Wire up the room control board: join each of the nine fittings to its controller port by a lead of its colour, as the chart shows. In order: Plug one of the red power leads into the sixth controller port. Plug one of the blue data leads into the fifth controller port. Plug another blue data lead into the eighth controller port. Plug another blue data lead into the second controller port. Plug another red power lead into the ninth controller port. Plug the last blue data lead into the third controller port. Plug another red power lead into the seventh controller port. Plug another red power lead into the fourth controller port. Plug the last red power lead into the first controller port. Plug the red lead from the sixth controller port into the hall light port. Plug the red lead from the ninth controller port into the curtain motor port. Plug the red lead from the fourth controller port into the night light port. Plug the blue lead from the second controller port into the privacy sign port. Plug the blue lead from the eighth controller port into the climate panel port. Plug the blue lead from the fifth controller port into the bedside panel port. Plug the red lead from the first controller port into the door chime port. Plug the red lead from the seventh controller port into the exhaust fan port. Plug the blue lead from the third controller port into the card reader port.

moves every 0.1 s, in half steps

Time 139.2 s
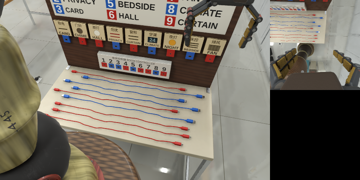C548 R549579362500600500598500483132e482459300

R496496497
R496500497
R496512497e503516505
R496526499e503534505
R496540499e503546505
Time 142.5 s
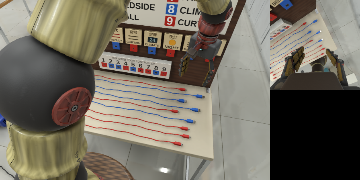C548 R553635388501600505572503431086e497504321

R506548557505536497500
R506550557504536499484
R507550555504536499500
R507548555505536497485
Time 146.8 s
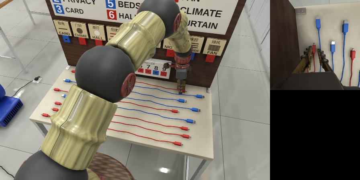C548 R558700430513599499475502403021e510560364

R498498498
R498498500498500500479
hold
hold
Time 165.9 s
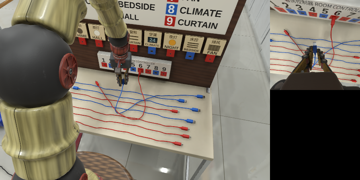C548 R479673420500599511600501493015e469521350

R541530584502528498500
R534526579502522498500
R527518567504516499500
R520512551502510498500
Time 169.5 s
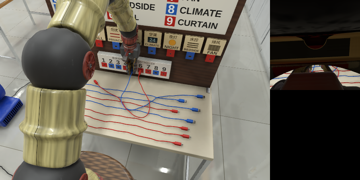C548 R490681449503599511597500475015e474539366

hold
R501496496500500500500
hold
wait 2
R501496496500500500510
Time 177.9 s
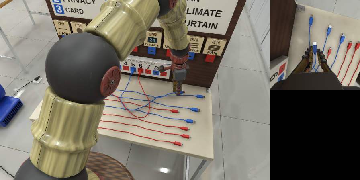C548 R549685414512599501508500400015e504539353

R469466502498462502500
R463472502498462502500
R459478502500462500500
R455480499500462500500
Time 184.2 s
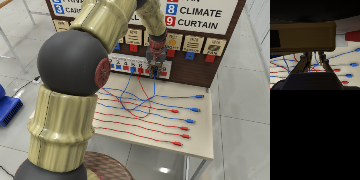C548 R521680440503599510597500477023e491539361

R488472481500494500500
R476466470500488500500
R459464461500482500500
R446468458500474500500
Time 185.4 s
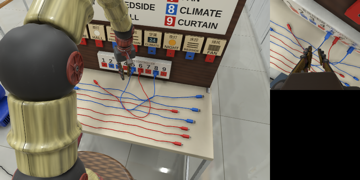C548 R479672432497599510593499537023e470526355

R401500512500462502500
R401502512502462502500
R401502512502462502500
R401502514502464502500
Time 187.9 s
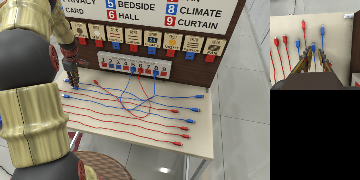C548 R410693438489599503525500597023e435546367

hold
hold
R501500496
R501506494
R502514490
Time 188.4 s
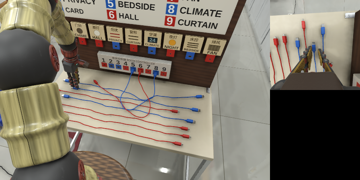C548 R410694438489599503525500597023e435546368

R502520490
R500522492
R499520494
R501514496
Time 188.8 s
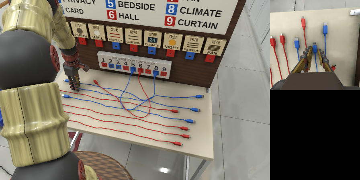C548 R410699436489599503525500597023e434549369

R503508496
hold
R502498498500500502477
hold
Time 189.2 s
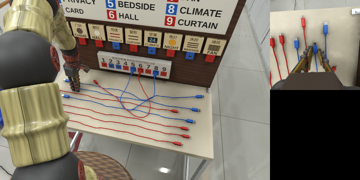C548 R410700436488599503525501597023e434550369

hold
hold
hold
hold
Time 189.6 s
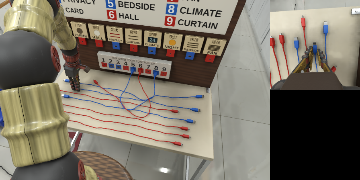C548 R410700436488599503525501597016e435551369

hold
hold
hold
hold
R502490498
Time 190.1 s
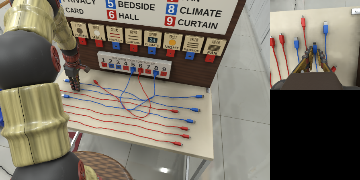C548 R410700436488599503525501597015e435551369

R505482497500502498500
R509468496500508500500
R513460495500514500500
R518452494500522500500
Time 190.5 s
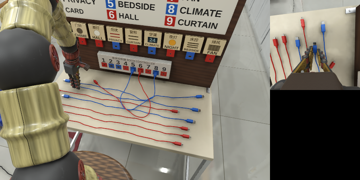C548 R412694436488599504532500595015e436546367

R518450494500528500500
R520450494500534500500
R524454495500536500500
R528462496498538500500
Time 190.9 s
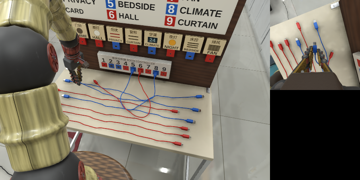C548 R416685435489599507555500583015e438538363

R533468497498538500500
R539474498500538500500
R545476499500538500500
R548480496500538500500
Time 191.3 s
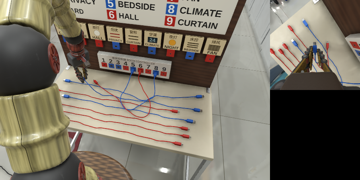C548 R425680435491599509576501565015e442533360

R547480498500536500500
R547482498500536498500
R547482498500538498500
R547480500500538500500
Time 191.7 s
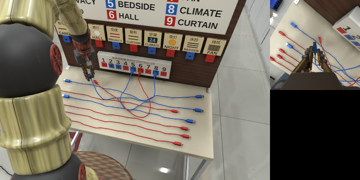C548 R433677435494599511590500545015e446530359

R547482498500538500500
R547484498500538500500
R547486502500538500500
R543492509500536500500
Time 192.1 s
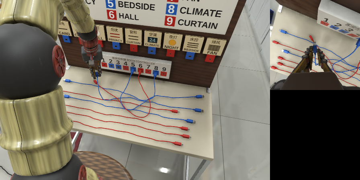C548 R444674436497599512599501514015e451527357

R540500515498536498500
R537510520498538498500
R534514523500536500500
R531516529502532500500
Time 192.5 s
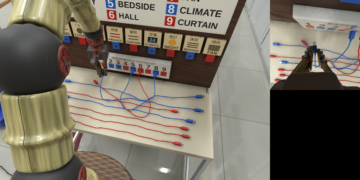C548 R451677440500599511600501491015e454531361

R529514535502526498500
R523512536502518498500
R517508534502512500500
R511504525
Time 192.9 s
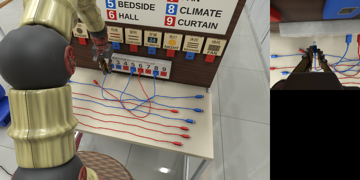C548 R456680449502599512597501475015e455537365

R507500516
R505498507
hold
hold
hold
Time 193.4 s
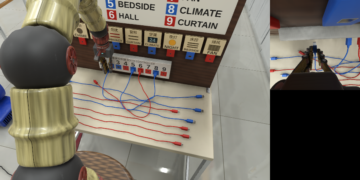C548 R456681451502599512597501476015e456538367

R502496500
R502496502
R503496505500502500500
R503496505
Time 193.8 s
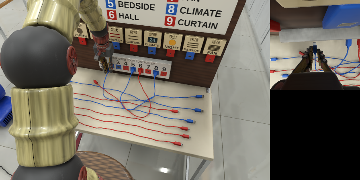C548 R456681452503599512597501475015e456539367

R505496507
R505496507
R505498507
R505498507
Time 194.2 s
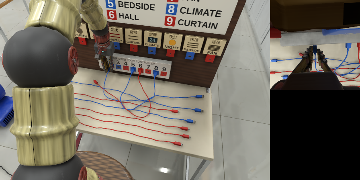C548 R457681454503599512597501475015e456540368

R504496509502500500500
R504494511
R505494513
R505492515504498499500
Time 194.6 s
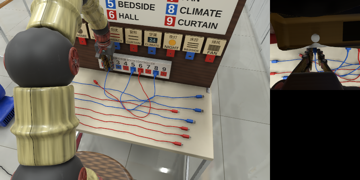C548 R457681455502599512597501475015e456542369

R505492515
R506490520506500499500
R506488522
R506488520
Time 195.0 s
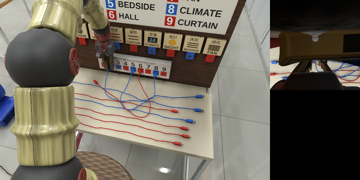C548 R458681457503599512597500475015e457543370

R505488515508500500500
R505490515506500499500
R504490511
R503492507502500500500
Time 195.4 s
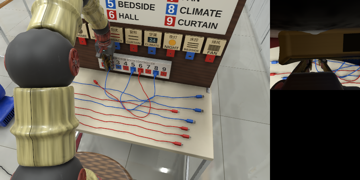C548 R458681457503599512597501476015e457543370

R502494500
R501498496500502500500
R501498494498502500500
R502500492
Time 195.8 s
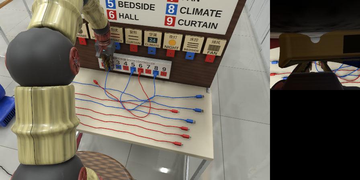C548 R458681457503599512597500475015e457542370

hold
hold
R501496496500500500500
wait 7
R501496496500500500510
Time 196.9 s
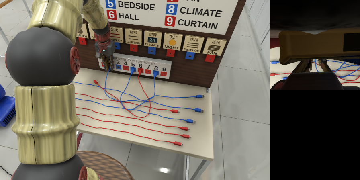C548 R458681457503599512597500475015e456542369

R501496496500500500508
hold
hold
hold
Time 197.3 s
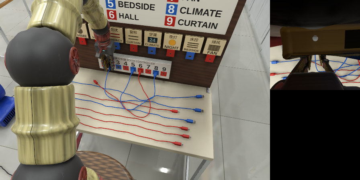C548 R457681456503599512597500475023e456542369

hold
hold
R503492496
R502486492498500500500
R502478482498504500500
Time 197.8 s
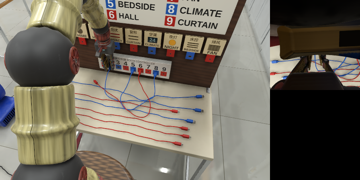C548 R458679456503599511597500475023e456541369

R504470470500508500500
R511464455500516500500
R519464441500524502500
R531472431500530502500
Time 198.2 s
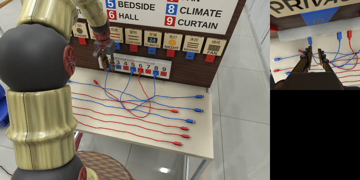C548 R460673445504599511592501462023e457533363

R545480432500534500500
R560490439498536500500
R574498448498538500500
R581500454498538500500
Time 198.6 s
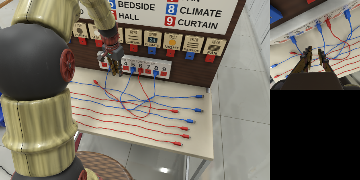C548 R474672434507599510579501438023e463526356

R585502455498538500500
R585498457500536498500
R585500455500536498500
R583500454500538498500
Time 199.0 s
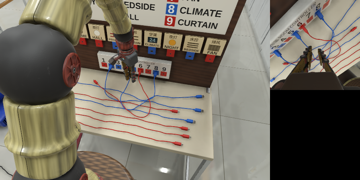C548 R489672426509599508562501422023e471524353

R585500457498538500500
R585502457498538500500
R585502457500536498500
R583502456500536498500
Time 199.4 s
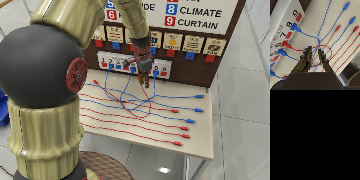C548 R509673416511599505535501406023e480524349

R583500456500536498497
R583502456498538498497
R581506454498538498500
R577514453498536498497
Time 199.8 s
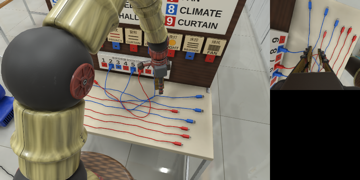C548 R527675407512599501508500400021e489525346

R572522452500536498500
R561534452500534498500
R548546455500530500500
R534552464500524500500
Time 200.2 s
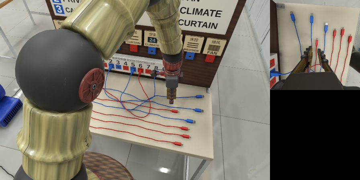C548 R539684397511599498484500401020e498530345

R524552474498518498500
R511542486
R501530494500504498500
R498514498
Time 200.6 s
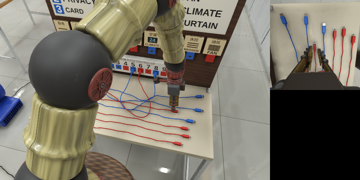C548 R542692395511599497477500403020e503536347

hold
hold
hold
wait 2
R496496499
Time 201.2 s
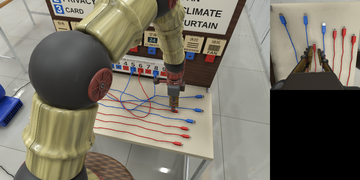C548 R542693395512599497478500403020e503537348

R494496499
hold
hold
hold
R498502500
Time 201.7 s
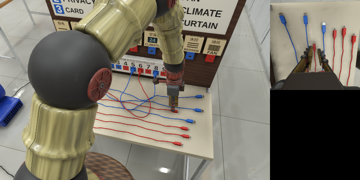C548 R542693395512599497478500403020e503537348

R500508500
R500514500500502500500
R502518500
R500522500500502498500
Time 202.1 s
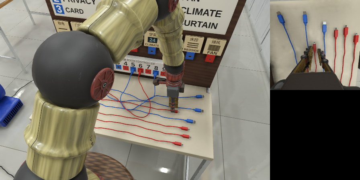C548 R542696395511599497477500403020e504540349

R498520500500502498500
R498514500
R498506500
R498502498
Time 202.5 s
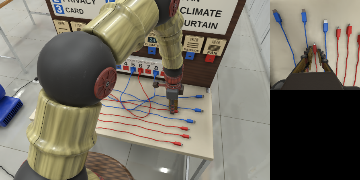C548 R542700396512599497476500403020e504543350

hold
R498498498500500500480
hold
hold
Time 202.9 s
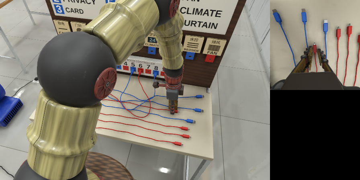C548 R542700396512599497476500403019e504543350

hold
hold
hold
hold
